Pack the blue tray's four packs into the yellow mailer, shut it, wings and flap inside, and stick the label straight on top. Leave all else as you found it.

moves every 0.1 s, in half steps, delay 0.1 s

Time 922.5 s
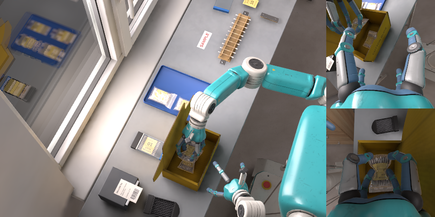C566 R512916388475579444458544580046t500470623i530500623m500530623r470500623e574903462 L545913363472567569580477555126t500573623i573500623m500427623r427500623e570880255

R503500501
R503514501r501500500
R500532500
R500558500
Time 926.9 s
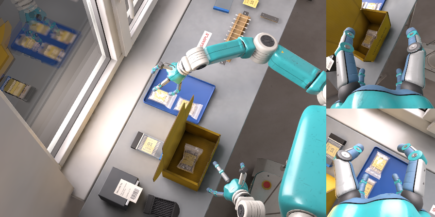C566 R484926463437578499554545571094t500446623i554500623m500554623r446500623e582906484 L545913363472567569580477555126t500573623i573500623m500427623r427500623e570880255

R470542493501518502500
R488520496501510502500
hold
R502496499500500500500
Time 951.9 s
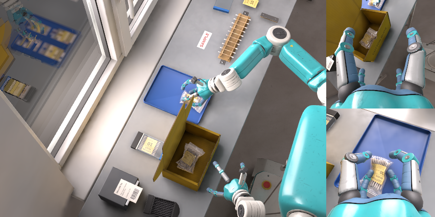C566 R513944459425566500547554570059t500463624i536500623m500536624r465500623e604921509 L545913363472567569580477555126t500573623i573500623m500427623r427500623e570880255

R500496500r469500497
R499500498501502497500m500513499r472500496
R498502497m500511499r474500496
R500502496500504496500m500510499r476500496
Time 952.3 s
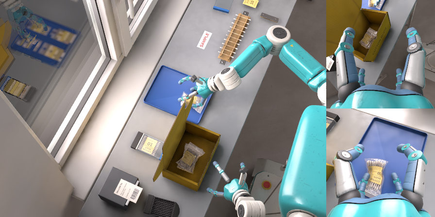C566 R512942459425566501548554569090t500446624i553500623m500550623r449500622e604920508 L546913363472567569580477555126t500573623i573500623m500427623r427500623e570880255

R498500497500506493500m500509499r477500496
R497500495501508490500
R495500496501510490500m500505499
R496498498500512488500
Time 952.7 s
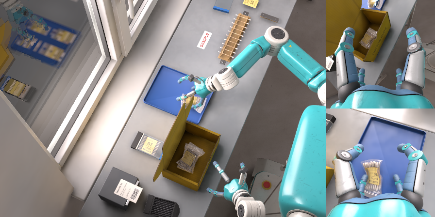C566 R512941460428570505554551566099t500446624i554500623m500558623r440500622e602919507 L546913363472567569580477555126t500573623i573500623m500427623r427500623e570880255

R496494498498512489500m500498500r490500497
R494492499499512491500m500495501r494500499
R494490499501512490500r500500501
R496490500501510490500r513500503
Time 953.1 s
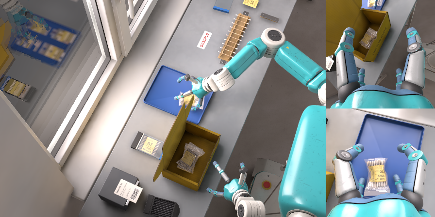C566 R510941460435575510564547560097t500446624i554500623m500557623r428500619e598917503 L545913363472567569580477555126t500573623i573500623m500427623r427500623e570880255

R496490500500508493500m500498500r516500503
R497492502500506496500r514500503
R497492502501506497500r508500501
hold
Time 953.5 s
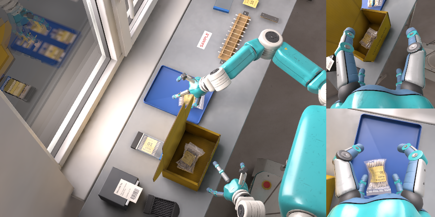C566 R509940460440579514570544556095t500446624i554500623m500554623r444500623e594915500 L545913363472567569580477555126t500573623i573500623m500427623r427500623e570880255

R502496499500500500500
hold
hold
R498500494500494500500
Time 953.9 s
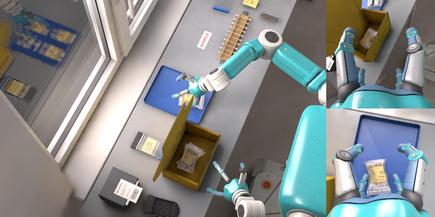C566 R509939460440579514570544556095t500446624i554500623m500554623r446500623e594915500 L545913363472567569580477555126t500573623i573500623m500427623r427500623e570880255

R496500491500486500500
R496500486500484500500
R496502486498484501500
R498510489500488500500
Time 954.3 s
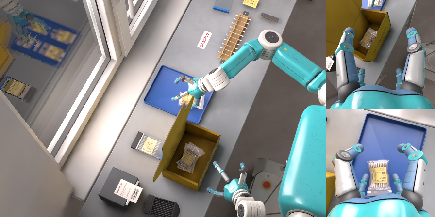C566 R508940458439579508565544562095t500446624i554500623m500554623r446500623e594915500 L545913363472567569580477555126t500573623i573500623m500427623r427500623e570880255

R500514496500492500500t500502500i496500500m500495500r505500500
R502510496t500510500i488500500m500488500r513500500
R503502498m500488500
R504500500t500509500i488500500m500488500r512500500
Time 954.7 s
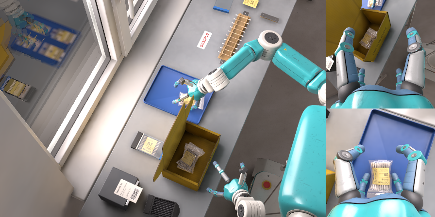C566 R508943457439579505562544566083t500451624i548500623m500548623r452500623e594917500 L545913363472567569580477555126t500573623i573500623m500427623r427500623e570880255

R504500500t500506499i488500500m500488500r512500500
R504500500i488500500m500488500r512500500
R504498500t500508500i493500500m500490500r510500500
R504498500t500511500i495500500m500495500r505500500
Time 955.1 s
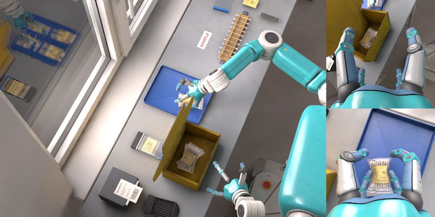C566 R509943457439579505562544565063t500459623i535500623m500535623r465500623e595917501 L545913363472567569580477555126t500573623i573500623m500427623r427500623e570880255

R504498500t500501500i497500499
R504500500t500502499i492500498m500493498r507500498
R504500500t500502500i499500500m500499500r501500500
R504500500t500506499i496500499m500495499r505500499
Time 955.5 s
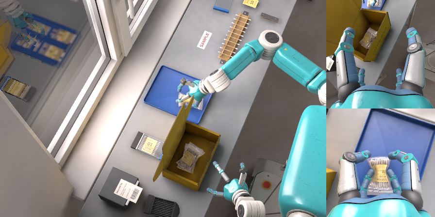C566 R509944457439579505562544565053t500464623i529500622m500530623r470500623e595918501 L545913363472567569580477555126t500573623i573500623m500427623r427500623e570880255

R504498500
R504498500t500501500i501500500m500500501r499500500
R504500500t500502500i496500500m500496499r504500499
R504500500t500501501i502500501m500501500r498500500
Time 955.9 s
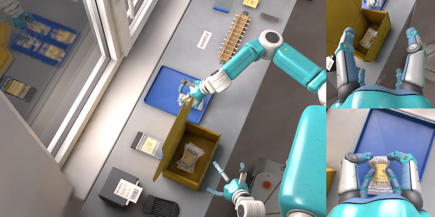C566 R510944457439579505562544565047t500469622i528500622m500529623r471500622e596918501 L545913363472567569580477555126t500573623i573500623m500427623r427500623e570880255

R504500500t500502500i497500500m500495499r504500500
R504500500t500500501i503500501m500502501r498500501
R504498500r498500501
R504484500m500504501r496500501
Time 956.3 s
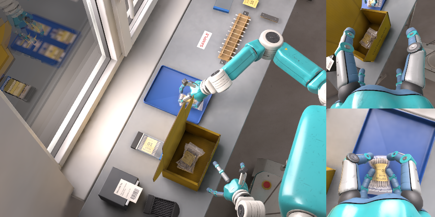C566 R511945457439579505562544565044t500470623i528500623m500528623r472500623e596918502 L545913363472567569580477555126t500573623i573500623m500427623r427500623e570880255

R504470500
R503464498m500502500
R502466499m500500499
R502478499r501500500
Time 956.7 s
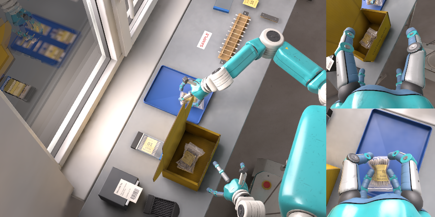C566 R511939457439579505562544565048t500470623i530500623m500532624r468500624e596916502 L545913363472567569580477555126t500573623i573500623m500427623r427500623e570880255

Rm500499500
Rm500499500
hold
hold
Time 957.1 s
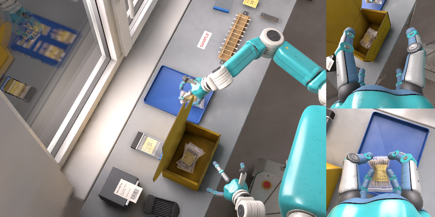C566 R511938457439579505562544565048t500470623i530500623m500531623r469500624e596914501 L545913363472567569580477555126t500573623i573500623m500427623r427500623e570880255

R517484501500494500500
R538472500500486500500
R565462494500472500500
R584458482500460500500
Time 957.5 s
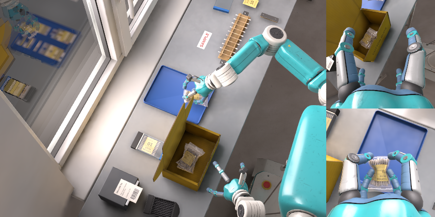C566 R517934456439579500557544570047t500470623i530500623m500531623r469500624e598913504 L545913363472567569580477555126t500573623i573500623m500427623r427500623e570880255

R586452464500450500500
R574450445500444500500
R550448423500442500500
R526448407499444498500
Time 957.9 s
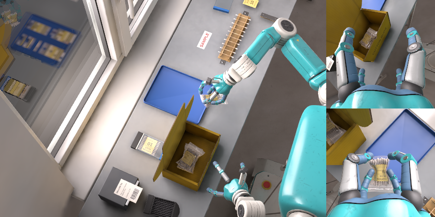C566 R533924446442578478526544586047t500470623i530500623m500531623r469500624e607910510 L546913363472567569580477555126t500573623i573500623m500427623r427500623e570880255

R500452393499448498500
R479460390500454500500
R463468391500458500500
R452476393500462500500
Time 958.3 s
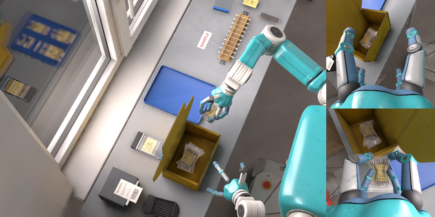C566 R530914420457579456489544589047t500470623i530500623m500531623r469500624e591906495 L545913363472567569580477555126t500573623i573500623m500427623r427500623e570880255

R445486393498466501500
R441494393498470501500
R443504404500472500500
R449510416498476501500
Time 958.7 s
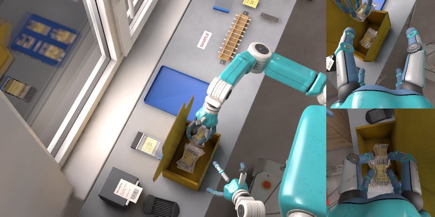C566 R518914397469579447468544584047t500470623i530500623m500531623r469500624e578904474 L545913363472567569580477555126t500573623i573500623m500427623r427500623e570880255

R460512438498480501500
R473510462499486503500
R488504481501492502500
hold
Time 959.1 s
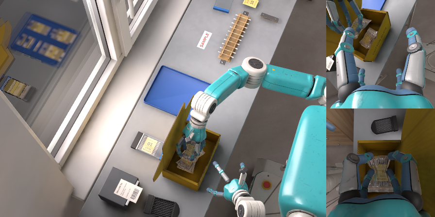C566 R512917387475579444459544580047t500470623i530500623m500531623r469500624e574904463 L545913363472567569580477555126t500573623i573500623m500427623r427500623e570880255

hold
hold
hold
hold
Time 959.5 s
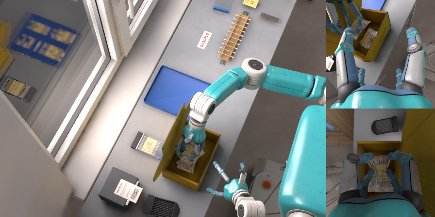C566 R512916387475579444458544580047t500470623i530500623m500531623r469500624e574904462 L545913363472567569580477555126t500573623i573500623m500427623r427500623e570880255

R503518501 Lt500497500i497500500m500503500r503500500
R503542501 Lt500489500i489500500m500511500r511500500
R501564502 Lt500488500i488500500m500512500r512500500
R501576502 Lt500490500i489500500m500511500r511500500
